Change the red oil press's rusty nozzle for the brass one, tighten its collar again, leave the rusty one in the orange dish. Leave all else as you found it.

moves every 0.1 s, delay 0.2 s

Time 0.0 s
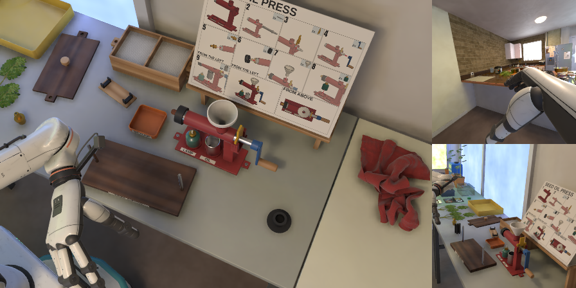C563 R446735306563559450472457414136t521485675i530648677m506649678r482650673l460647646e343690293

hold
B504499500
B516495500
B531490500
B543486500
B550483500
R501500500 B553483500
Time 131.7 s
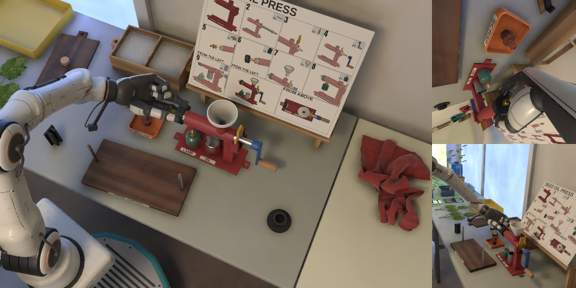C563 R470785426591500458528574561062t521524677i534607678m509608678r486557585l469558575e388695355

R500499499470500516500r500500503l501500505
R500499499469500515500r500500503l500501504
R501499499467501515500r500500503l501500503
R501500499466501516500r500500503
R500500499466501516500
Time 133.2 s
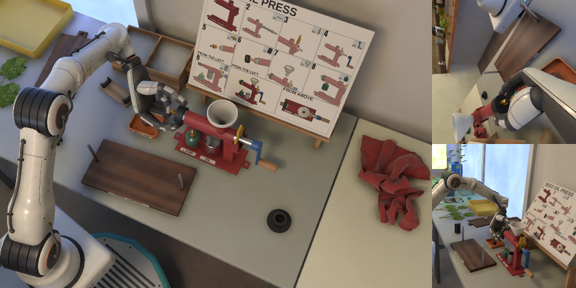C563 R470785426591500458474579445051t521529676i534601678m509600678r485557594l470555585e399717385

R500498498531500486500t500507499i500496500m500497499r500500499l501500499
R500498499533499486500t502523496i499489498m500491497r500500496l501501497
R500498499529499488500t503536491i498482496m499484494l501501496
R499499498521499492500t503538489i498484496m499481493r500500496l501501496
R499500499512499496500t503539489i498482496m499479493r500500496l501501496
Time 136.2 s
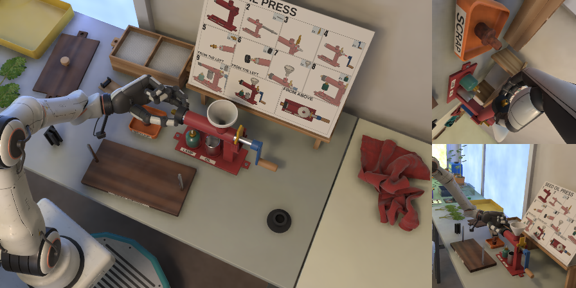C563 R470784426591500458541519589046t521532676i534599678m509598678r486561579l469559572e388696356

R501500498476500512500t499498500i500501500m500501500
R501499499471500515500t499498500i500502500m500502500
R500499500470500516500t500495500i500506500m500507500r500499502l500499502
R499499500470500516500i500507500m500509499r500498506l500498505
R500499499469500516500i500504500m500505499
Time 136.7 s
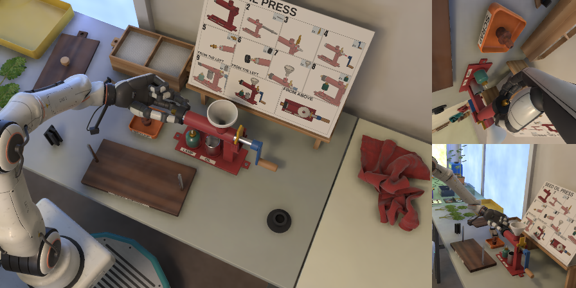C563 R471785426591499458533564569054t520528676i534603678m509603678r486560581l469559573e388695354

R500499499470500516500t501499500l501498507
R500499499470500516500r500497505l501500505
R500499499469500516500r500497505l500501504
R501499499467500516500l500500502
R501499499466500516500r500500502l500500502
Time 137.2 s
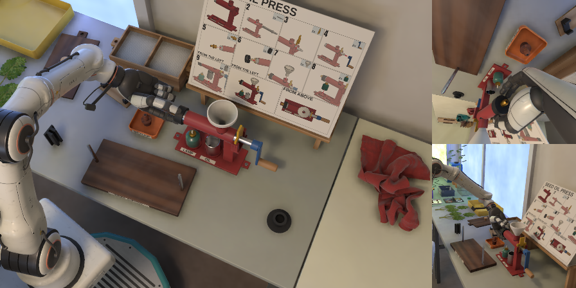C563 R470785426591501459508598519061t521525676i534607678m509608678r486556590l469557581e391699363

R500499499466501516500r500501502
R500499499466501515500l501499501
R500500498466501515500t500501500i500499500r500501502l501498502
R500500498472501511500t500507500i500493500m500494500l501499501
R500500498479501508500t500512500i500489500m500489500
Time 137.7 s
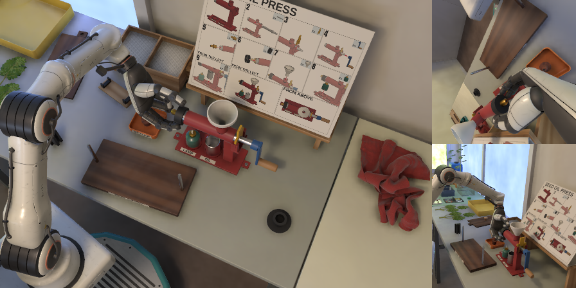C563 R470785426591503459478587456061t521525676i534607678m509608678r486556593l470556584e397712381

R501499498487501504500t500511500i500490500m500489500
R501499498495501500500t500498500i500499500m500496500
R501499498503501496500t499502499i500497499
R501499498510500493500t500518496i499490498m500493498r500501497l500500498
R501498498519500490500t502534491i498484496m500487495r500500496l501500496
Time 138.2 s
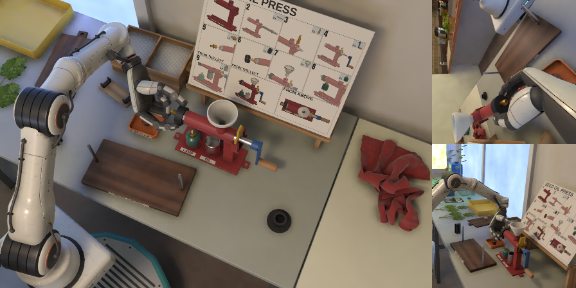C563 R470785426591501458472576442049t522529677i534600678m508599678r486557594l470556584e399718386

R501498498528500486500t504540488i497480495m500483494r500500496
R501499499534500484500t508539489r500500496l501501496
R501499499536499484500t511539488i496480494m499481493r500500496l501501496
R501499499536499484500t513539488r500501496
R501499499535499484500i496481495m499482494r500501496l500501497
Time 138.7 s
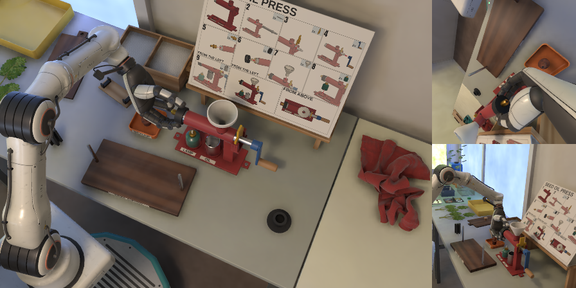C563 R470784426590499457495599488043t516533676i535597678m509598677r486557587l470557579e394706373

R501499500531499486500t516538489r499501496l500501497
R501499501523499490500t521536490i496484496m499482494r499501496l500501497
R500499499514499494500t523533492i496484496m499484495l500501497
Rt524529493i496485496m499487495r500502498
R499499497503500499500t525526494i496487496m499490496r500502498l500501498
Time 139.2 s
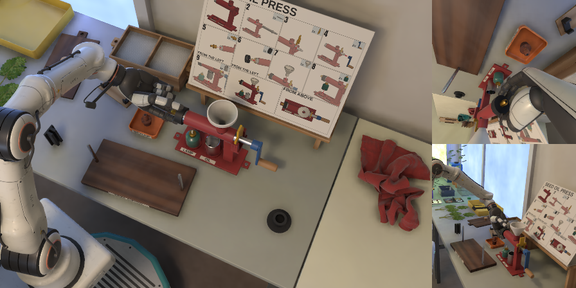C563 R471785426591500458514594532040t509535675i536596678m509596677r486558582l469558574e391698361

Rt523523495i496488497m499491497
Rt516520496i497489497m500493497r499501499
Rt509509499i498495499m500497499
Rt499500500i500499500m501500500r500499501l500500501
R497500498t500499500i500501500m500501500
R494499499t501498500i500501500m500502500
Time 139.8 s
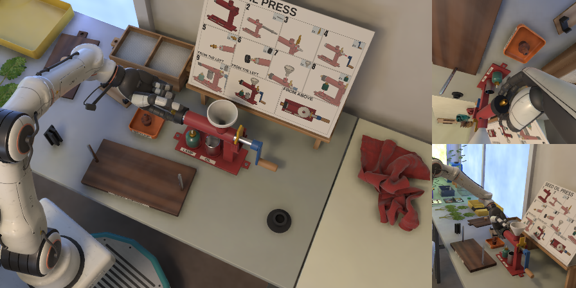C563 R471784427591501458514593533042t510534675i536597678m508597677r486560580l469559572e391698360

R489498502t502498500i500502500m500502500
R483497506t501497500i500504500m500503500
R476493511t506492501i499509500m500509500r500498504l500499502
R470488513t508489501i498512500m500513500r500499508l502496505
R468483514t509492501m500509500r500499508l501498504
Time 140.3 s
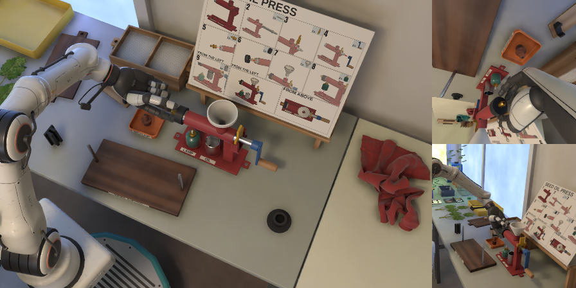C563 R464784429591501458515593534050t510530675i536601678m508601678r486559581l468559573e388698361

R469478514r500500504l501498507
R475479511t503499500r500500503
R483484507t502500500r500500503l501499505
R492490504r500500503
R498496500r500500503l501500502
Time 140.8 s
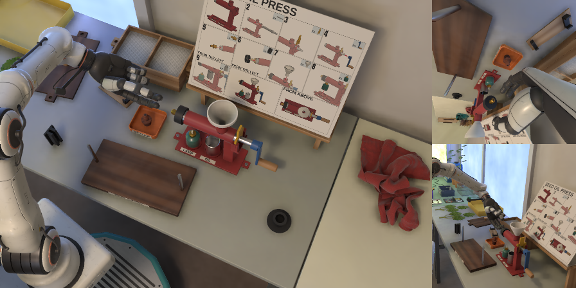C563 R449775436591501458515593535070t520520676i534612678m508612678r486557590l469555582e384698362

Rl500500501
hold
hold
hold
hold
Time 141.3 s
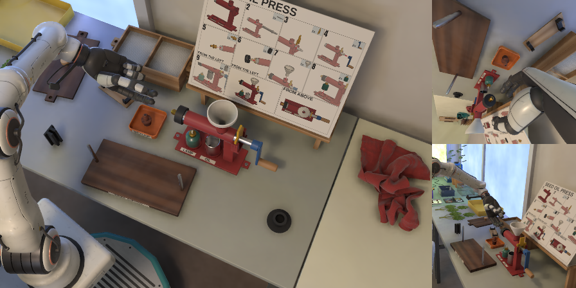C563 R447773437591501458515593534070t521520676i534612678m508612678r486557593l470555584e383698362

hold
hold
hold
hold
hold
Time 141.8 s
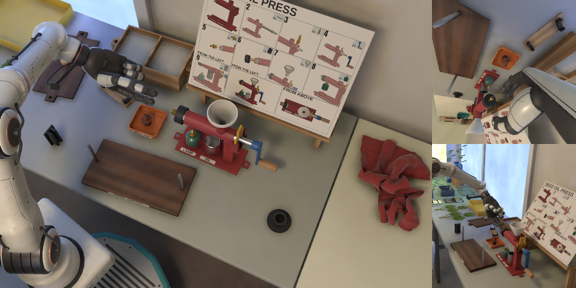C563 R447773437591501458515593534070t521520676i534612678m508612678r486557593l470555584e383698362

hold
hold
hold
hold
hold
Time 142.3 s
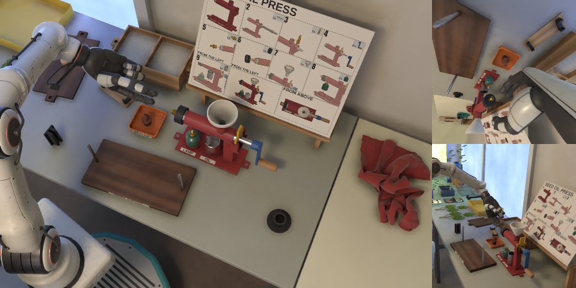C563 R447773437591501458515593534070t521520676i534612678m508612678r486557593l470555584e383698363

done
